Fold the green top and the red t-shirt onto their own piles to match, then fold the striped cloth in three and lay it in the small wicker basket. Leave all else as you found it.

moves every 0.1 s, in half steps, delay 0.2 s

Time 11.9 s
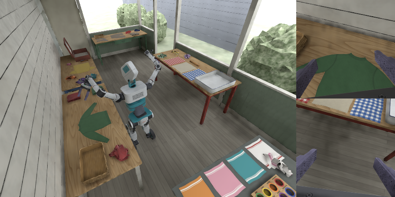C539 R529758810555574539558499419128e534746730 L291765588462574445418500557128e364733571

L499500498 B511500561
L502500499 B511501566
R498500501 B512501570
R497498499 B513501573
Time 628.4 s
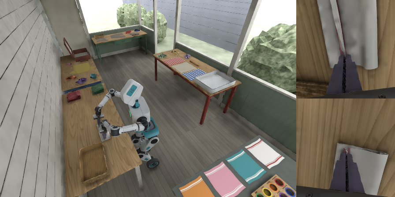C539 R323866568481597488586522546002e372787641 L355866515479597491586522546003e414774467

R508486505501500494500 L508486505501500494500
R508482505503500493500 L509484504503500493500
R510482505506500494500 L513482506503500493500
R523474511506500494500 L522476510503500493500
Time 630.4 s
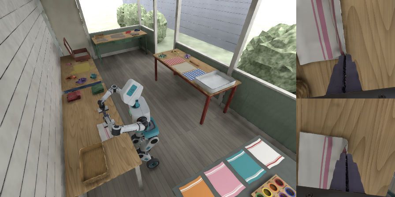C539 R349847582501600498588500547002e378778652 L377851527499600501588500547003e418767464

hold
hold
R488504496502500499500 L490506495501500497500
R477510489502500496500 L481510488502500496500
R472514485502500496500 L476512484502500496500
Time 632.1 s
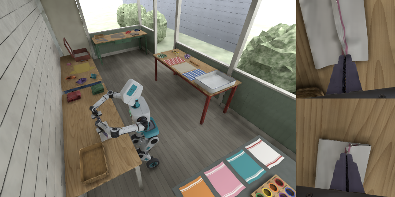C539 R330859573513599504588487546002e369784630 L362861519510599507588488546003e413779468

R480518491502500496500 L486514492502500496500
R480518491502500496500 L483514492502500496500
R482516490 L483514492
R490510495502500499500
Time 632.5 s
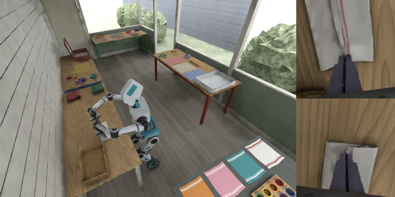C539 R326864570516599506587483546002e367789620 L358865516514599509587483546003e411785470

L497502499500500500500
L500500500
R498500501
hold
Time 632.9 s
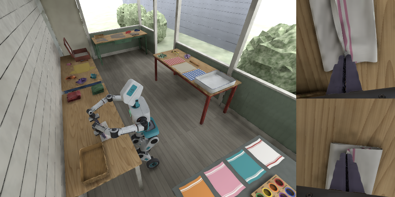C539 R324865569517598506587482546002e367790617 L356866516514598510587483546003e410786471

hold
R500500500
hold
R496504498 L495504496
R490510495 L489508493
R487512494 L489512493
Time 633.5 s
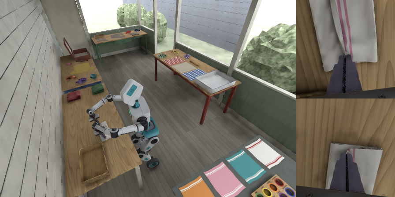C539 R324865569516598506587483546002e367790617 L356866516514599510587483546003e410786471

R490512495500500500510 L489510493500500500507
R493506497499500503508 L492506495
R497502499499500503516 L497502499498500501515
hold
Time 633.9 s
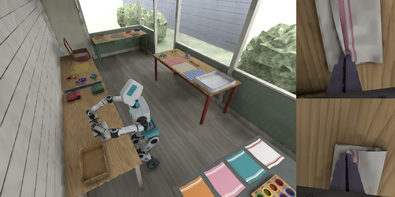C539 R322868568517598506587482546003e367792613 L354868514514598510587483546003e409788473

R500500500499500503500 L500500500499500503500
hold
hold
hold
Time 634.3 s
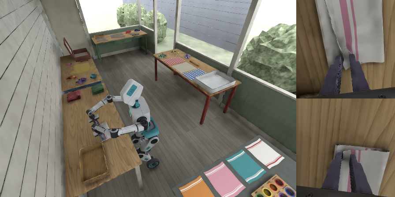C539 R322868568515599506588484546018e367791614 L354868514513599509587484546018e409788472

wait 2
R495498496498500504500 L491498496498500504500e497490507
R489496493497500507503 L483498492495500508503
R484496493495500508500 L480496491495500508500
R485496491495500508500 L481498488495500508500
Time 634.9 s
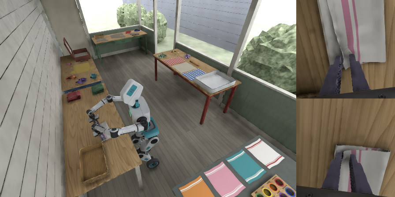C539 R320867567512599504588487546018e367791615 L352868513510599507588487546018e409786473

R487494490495500508500 L479498489495500508500
R487492490495500508504 L480496491496500509500
R485492491495500508500 L479494492496500509500
R485492488496500509506 L479492492495500508507
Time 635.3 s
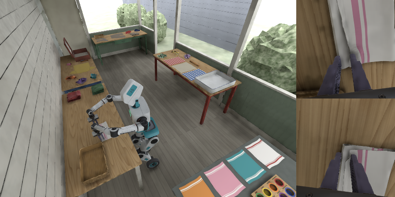C539 R318866565507600501588493546022e367790616 L348867511506600505588493546021e409786473

R493486485495500508500 L484486501497500507500
R501480486496500505506 L486478508497500507506
R503478486498500504500e502482503 L487474510
R505478485498498504506e501482502 L488474512498500504506
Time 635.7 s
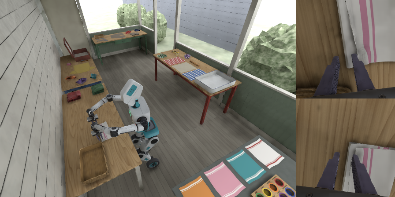C539 R316864563502600498589499546034e367789617 L344865511500600502588499547034e409784474

R505478485498500504500e501484502 L490474511498500504500
R506480487498500504500 L490476511498500504500
R504486491 L493484507
hold
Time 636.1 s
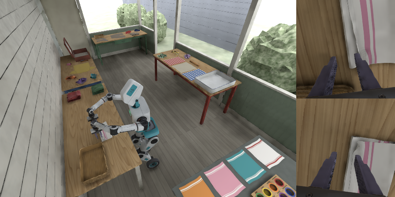C539 R317859559498600496588503547040e367785618 L341858513496600500588503547040e409781477

hold
hold
R509514504502500496505 L506514510501500497505
R520528506505500492510 L513528518503500493510
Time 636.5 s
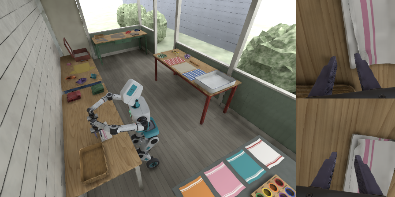C539 R317858559498600496588504547040e367784618 L341858514496600500588503547040e409781478

R524534509505500492500 L515534521505500492500
R521532508505500492500 L512530519505500492500
R515528505 L508528514
R506522501501500497500 L503524505501500497500e498506508
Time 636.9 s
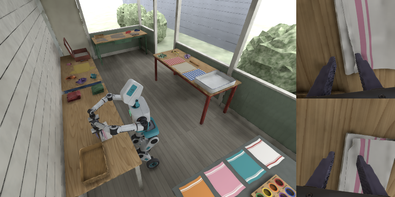C539 R321864560503600500588497547050e367787618 L344864518501600503588497547050e407785479

R501520502 L502522499
R500520500 L500518500502500499500
R500516500 L500516500
R499510498 L500510500
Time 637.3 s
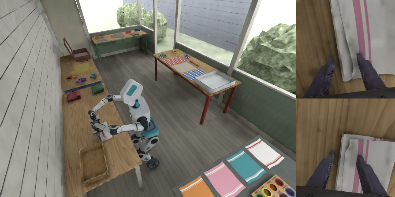C539 R322868561505600500588496547050e367789618 L344868518503600503588496547050e407786480

R500508500 L500508500
R500510500 L500508500
L500506500
R500502500502500499500
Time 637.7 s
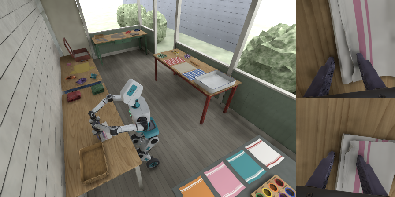C539 R322871561504600500588496547050e367791617 L344871518503600504588496547050e407788480

hold
hold
R500504500 L500502500
hold
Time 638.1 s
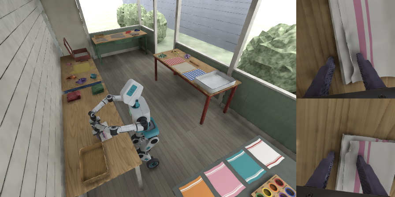C539 R322871561505600501588496547050e367791617 L344871518503600504588496547050e407788480

L500504500
R503506501500500500495 L500504500500500500495
L501504502
R506506501499500498490 L504504502500500500490
R507506503 L507504503
R505504504500500500495 L507504503500500500486
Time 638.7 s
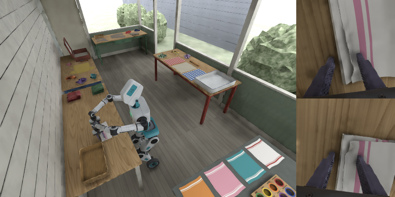C539 R322871561505600501588496547041e367791617 L344871518503600504588496547050e407788480

R507504503500500500500 L504504502
R507506503500500500493 L504504502500500500493
R508504505 L507504503
R505506504499500498496 L504504502500500500496
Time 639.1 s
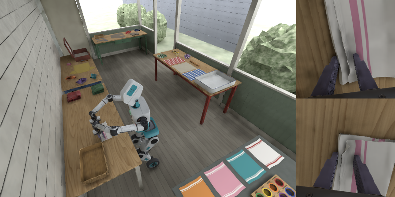C539 R324871561505600501588496547029e367791618 L346871519503600504588496547028e407788480

R505506504 L506504501
R505506504500500500494 L506504501500500500494
R506504506 L507504503
R506506506500500500494 L504504502499500498495
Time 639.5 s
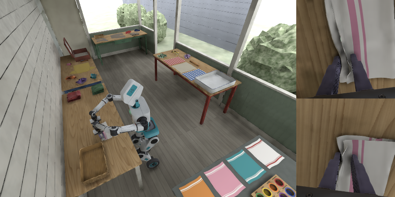C539 R325871562505600500588495547020e367790620 L347871520503600504588496547019e407788479

R506506506 L506504501
R506506506500500500494 L507504503500500500494
R506506506 L507504503
R506506506 L506506501
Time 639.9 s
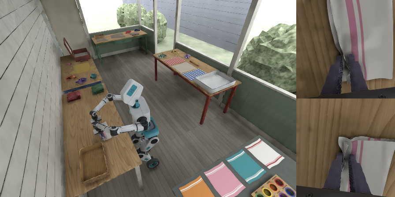C539 R326871562504600500588496547010e367790621 L348871520503600504588496547009e407787479

hold
hold
R501506502502500499497 L503506501499500498497
R501506502502500499504 L503504501499500498504
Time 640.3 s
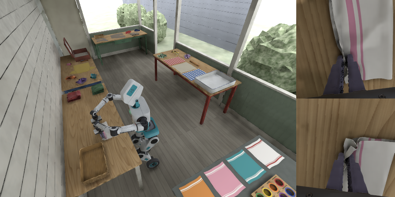C539 R326871563504600500588496547009e367790623 L348871521503600504588496547009e408787478

R502508503502500499508 L503506501499500498508
R502508503
R502508503499500498490 L502506499500500500490
hold
L502506499
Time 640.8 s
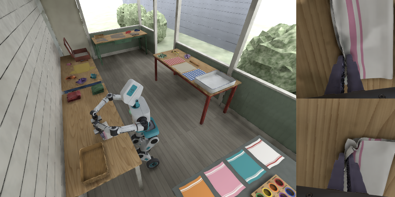C539 R327871563504600500588496547007e367790622 L349871521503600504588496547007e408787478

hold
L502510499
hold
hold
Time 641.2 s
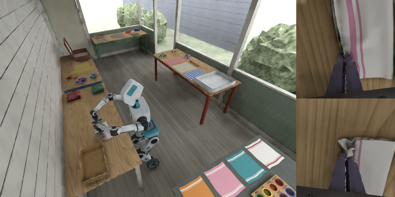C539 R327870563505600500588496547004e367790623 L349870521502600504588496547005e408787477

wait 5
R501504502 L504502500
R504498502501500502500 L504496500497500499500
R504492502 L504492500
R502488503 L504490500
R505482504 L506482501498500501500
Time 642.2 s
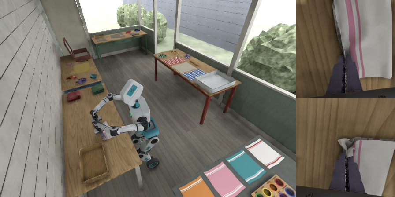C539 R327870563505600500588496547003e367789623 L349869521502600504588496547004e408786477

R510476505498500501500 L509474504
R513472506 L513472506
R511472507498500501500 L511474507501500502500e506474494
R511474507 L510474505
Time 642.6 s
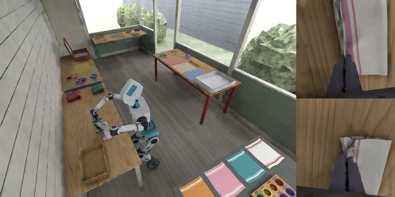C539 R329866564504600500588497547003e368787626 L351865522502600503588497547003e409783476

R513474506 L513472506498500501500
R515474509501500502500 L517474508
R518472510 L518474510
R518474510498500501500e508480521 L518474510500500500500
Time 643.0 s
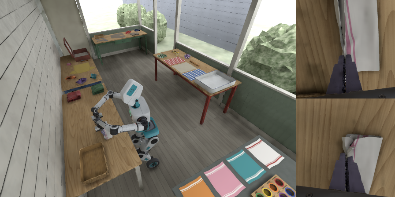C539 R331860565503600499588498547003e369784629 L353860523501600502588498547003e410778475

R518474510 L518474510
R518474510 L520474509498500501500
R518472510501500502500 L520472509
R517472508 L517472508
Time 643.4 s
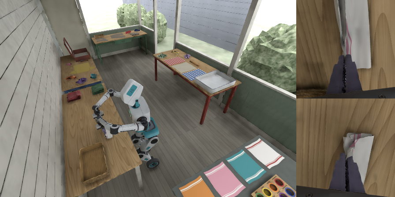C539 R336853568502600498588499547003e371779635 L358853526500600502588499547003e412773473

R514470508500500500500 L512470509
R511470507 L511470507
R511470507 L513470506e509478499
R513470506 L513470506e508476502
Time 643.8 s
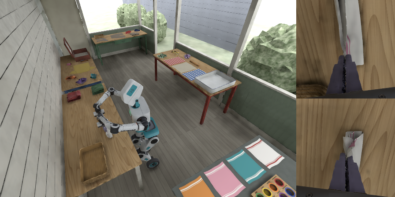C539 R339848569501600498588500547003e372777638 L361848527499600501589500547003e413770473

R510472505 L510472505
R507484503 L508484505
R503496501
L500500500
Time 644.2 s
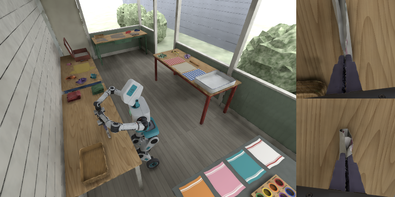C539 R341841571501600498588500547003e373774640 L363841529500600501588500547003e415766473

hold
R500500500
hold
hold
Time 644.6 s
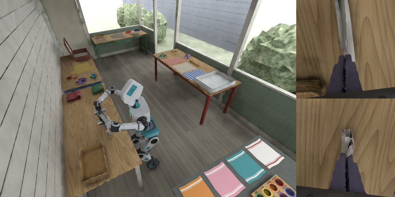C539 R342841571501600498588500547003e373774640 L364840529500600501588500547003e415766473

hold
hold
hold
hold
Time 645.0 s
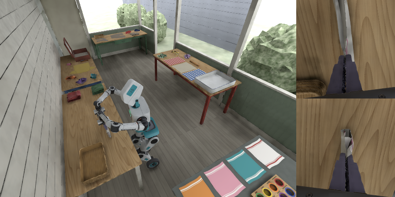C539 R342841571501600498588500547003e373774640 L364840529500600501588500547003e415766473

hold
hold
hold
hold
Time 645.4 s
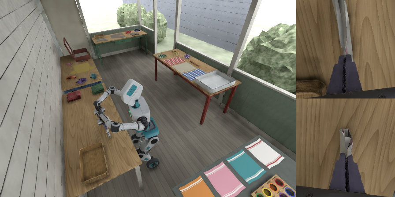C539 R342841571501600498588500547003e373774640 L364840529500600501588500547003e415766473

hold
hold
hold
R500498500 L499498498
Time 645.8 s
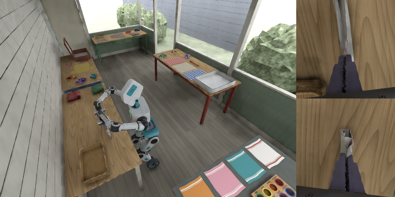C539 R342841571501600498588500547003e373774640 L364840529500600501588500547003e415766473

R502484496 L501482494
R505466492 L505466492
R505458490 L505460490
R505460490 L507462489500500500500
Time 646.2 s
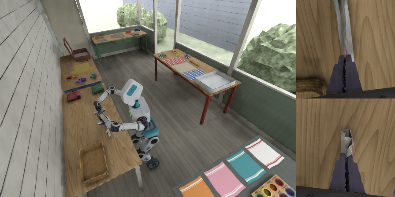C539 R342839570501600498588500547003e373773639 L364839528500600501588500547003e415765473

R508464486498500501500 L508462486
R510464482499500503500 L510464482499500503500
R511464479499500503500 L511466479498500504500e521476485
R511466479499500503500 L511466479
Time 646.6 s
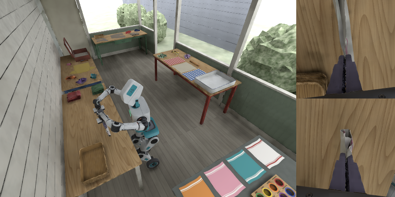C539 R343831568501600498588500547003e374770638 L365830526499600501588500547003e418762471

R511466479498500504500 L512466481498500501500
R511468479 L512468481498500501500
R512472481498500501500e506480487 L511472479499500503500
R511478479499500503500 L510478478499500503500
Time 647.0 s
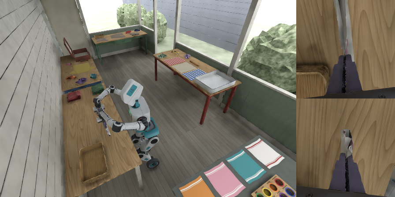C539 R346822563498600497588503547003e375765634 L368822521497600500588503546003e423757466

R511480479498500504500 L511480479497500502500
R509482480 L512482481497500502500
R510482482499500503500 L512482481
R510482482499500503500 L509482480499500503500
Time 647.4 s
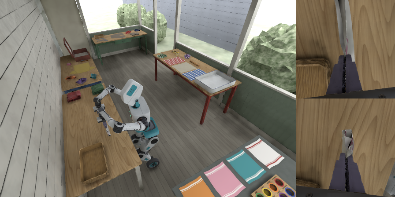C539 R348818559496600496588505547003e375763632 L370818517495600499588505546003e425755464

R506488487 L506488487e514488492
R502496496
hold
hold
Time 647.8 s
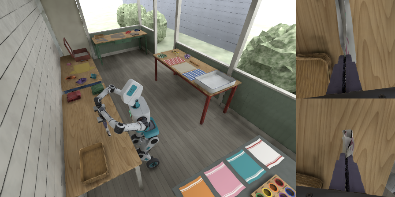C539 R350814555495600495588507547003e376761629 L372814513493600498588507547003e429753461

hold
hold
B502500507
B507500521
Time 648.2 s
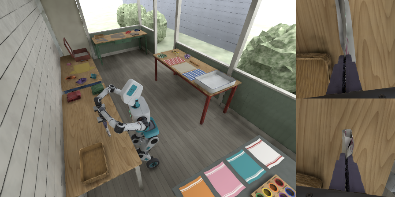C539 R350814555495600495588507547003e376761629 L372814513493600498588507546003e429753461

B514500539
R500502496 L500502496 B519501553
R500502496 B522501560
R501500497 B521501560
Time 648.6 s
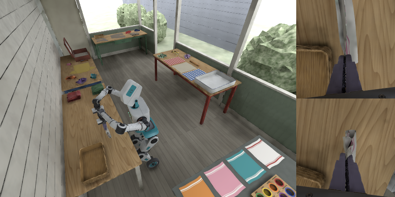C539 R347814544495600494584507554003e369761622 L372814504493600497584507553003e432753458

B519501553
R500498500498500501500 B514501540
B508500522
R500498504 L499498503
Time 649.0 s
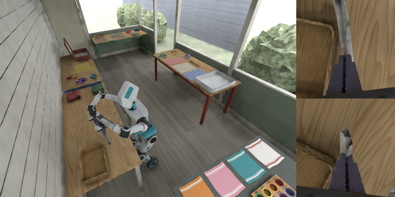C539 R344814517496600494573507568003e350760595 L376814482494600497573507568003e445753446

hold
R499500503
hold
hold
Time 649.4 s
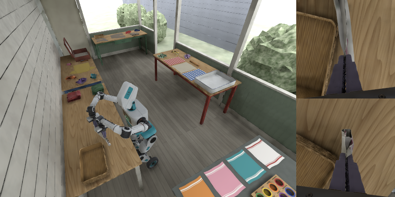C539 R344814516496600493572507569003e348760594 L376814481494600496573507569003e445753446

hold
hold
hold
hold
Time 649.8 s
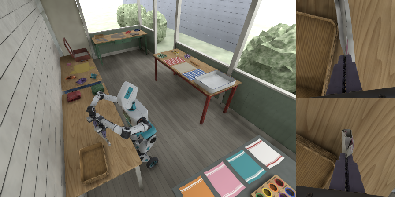C539 R344814516496600493572507569003e349761594 L376814481494600496573507569003e445753446

hold
hold
hold
hold
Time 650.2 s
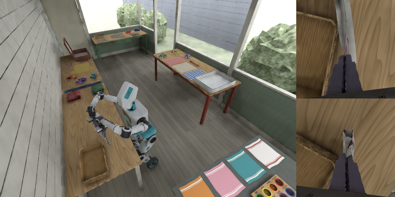C539 R344814516496600493572507569003e348761594 L376814481494600496572507569003e445753446

hold
hold
hold
hold
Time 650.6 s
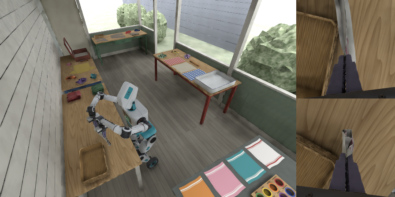C539 R344814516496600494572507569003e348761594 L376814481494600496572507569003e445753446

hold
hold
hold
hold
hold
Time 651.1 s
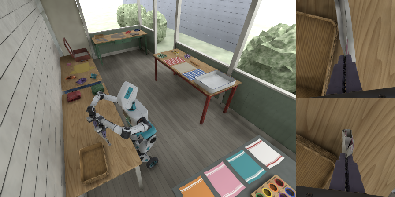C539 R344814516496600494572507569003e348761594 L376814481494600496572507569003e445753446

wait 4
R504500479500504500500 L496500474500504500500
R507502458500510500500 L493502450500510500500
R508502448500512500500 L492504437501510502500
R508502448498510501500 L493502439501510502500
